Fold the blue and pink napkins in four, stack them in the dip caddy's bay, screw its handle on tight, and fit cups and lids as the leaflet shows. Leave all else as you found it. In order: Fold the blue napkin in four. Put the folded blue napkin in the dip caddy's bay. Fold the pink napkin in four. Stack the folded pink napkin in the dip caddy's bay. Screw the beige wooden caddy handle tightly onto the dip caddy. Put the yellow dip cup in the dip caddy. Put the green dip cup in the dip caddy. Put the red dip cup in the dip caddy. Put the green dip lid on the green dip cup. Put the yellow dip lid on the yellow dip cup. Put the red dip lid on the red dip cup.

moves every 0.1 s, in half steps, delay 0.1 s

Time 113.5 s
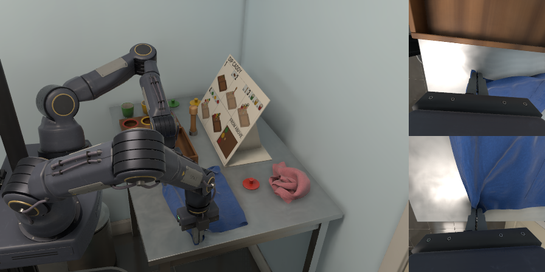C534 R497725445501600500592499538002e468611397 L469725508500600500595500532002e446639578

R496486499 L496484501
R494468499 L494466499
R490448500 L492448501e487472508
R484430499 L489430502500502500500e480464509
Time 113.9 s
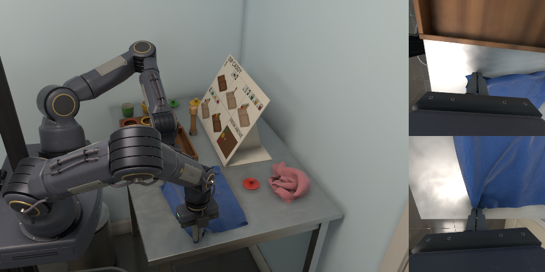C534 R497721445501600500592499538002e467609397 L469720508500600501595500532002e446637578

R480416501500502502500 L486418502e476454508
R476404500500504502500 L482404501500504500500e470444507
R472398499500504500500 L479398503500504500500e464440508
R467390501498504500500 L477390502500504500500e461438506
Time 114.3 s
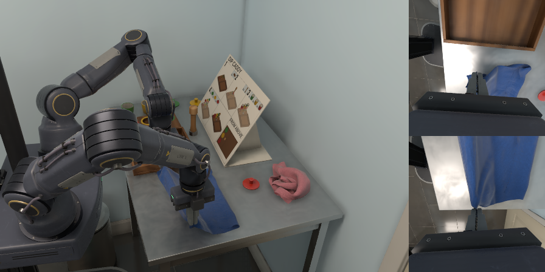C534 R493703445500600500593500537002e457599394 L466703508500600501595500530002e441627579

R464384500500504500500 L475384502500504502500e457440503
R459382501500506502500 L473382502500506502500e455442501
R457378501500506502500 L471378503500506500500e453444500
R455376501500506500500 L469376503500506500500e454446498
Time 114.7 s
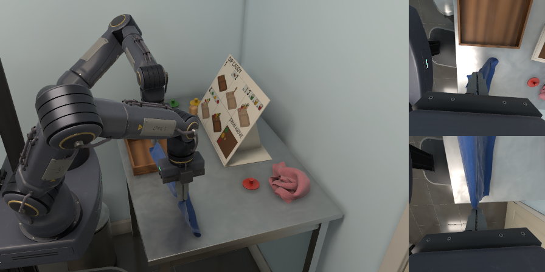C534 R485679445501600499594500534002e441587392 L461679509500600500596500527002e432614580

R455382501500506500500 L469382503500506500500e458454495
R461400502 L473398502
R469418501500504502500 L480418501500504502500
R478442500 L486442500
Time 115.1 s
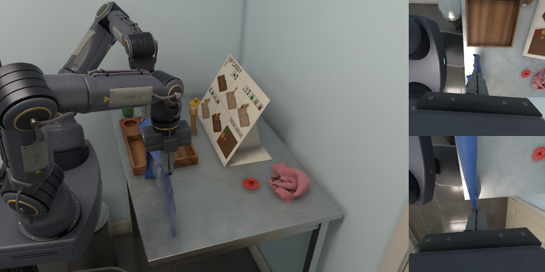C534 R477657445501600499595499531002e423578393 L456656509501600500597499524002e422604580

R486462500 L490462500500502500500
R492482499 L494480499
L498492500
hold
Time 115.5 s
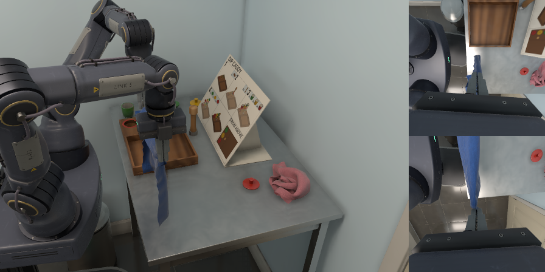C534 R475650445500600499596500530002e418577393 L454650509500600500597500522002e419601578

hold
hold
hold
hold
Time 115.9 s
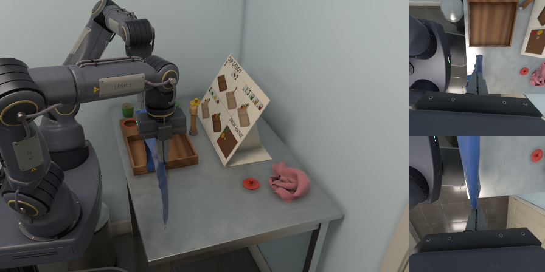C534 R475650445500600499596500530002e418577393 L454650509500600500597500522002e419601578

hold
hold
hold
hold
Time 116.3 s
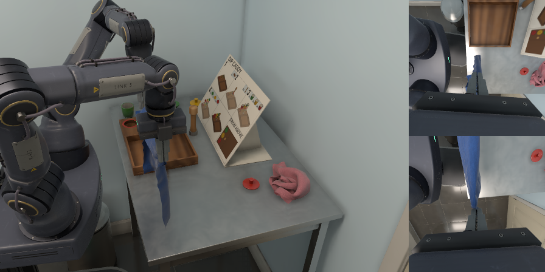C534 R475650445500600499596500530002e418577393 L454650509500600500597500523002e419601578

hold
hold
hold
hold
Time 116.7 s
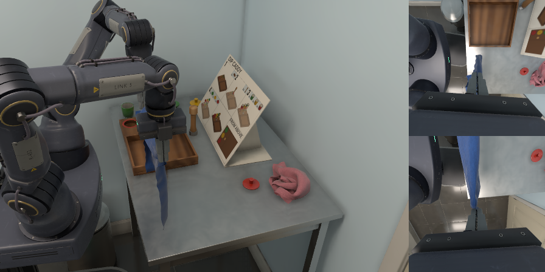C534 R475650445500600499596500530002e418577393 L454650509500600500597500522002e419601578

hold
hold
hold
hold
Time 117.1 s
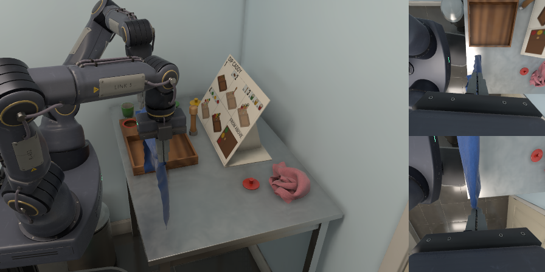C534 R475650445500600499596500530002e418577393 L454650509500600500597500523002e419601578

hold
hold
hold
hold
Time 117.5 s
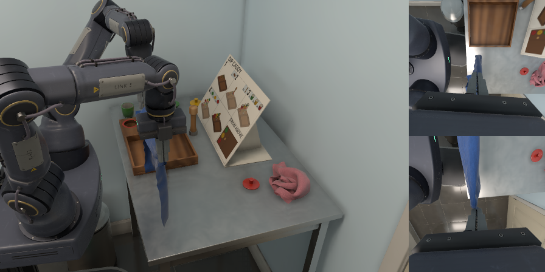C534 R475650445500600499596500530002e418577393 L454650509500600500597500523002e419601578

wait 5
R506506503 L504506503
R515516505500502500500 L513518504
R531532509 L529532509e523524506
R545544512 L544544514e531534507
R560554518502500498500 L559554520e535540508
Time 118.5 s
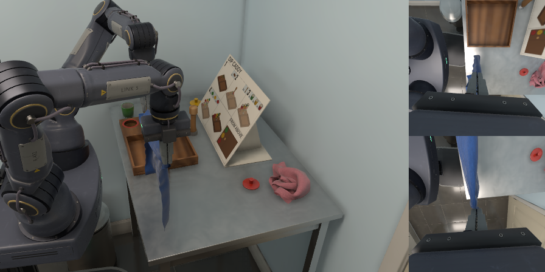C534 R478653446500600499596500529002e423578393 L457653510500600500597500522002e422603579

R572558520 L569560524
R579560523 L577562525
R581560524 L579560523
R581562526 L581562526e543550497
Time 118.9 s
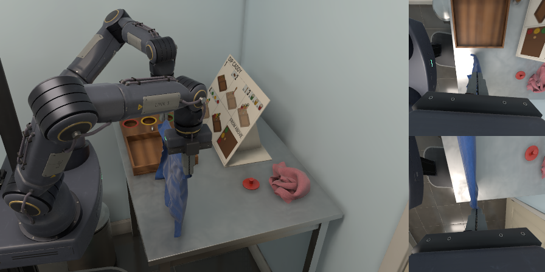C534 R492665450500600500596500529002e441585395 L471665515499600500597501523002e429611580

R581564526 L581564526e543554497
R577566525 L577568525e541554495
R575568523 L575568525e540552491
R573570522 L573570524
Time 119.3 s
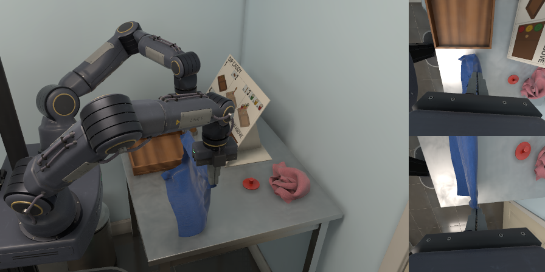C534 R509679455500600500596500529002e458596401 L488679520499600500597501522002e438622580

R571570522 L571570522
R560560518 L560560518
R548550516 L550552515
R535538510 L535538512
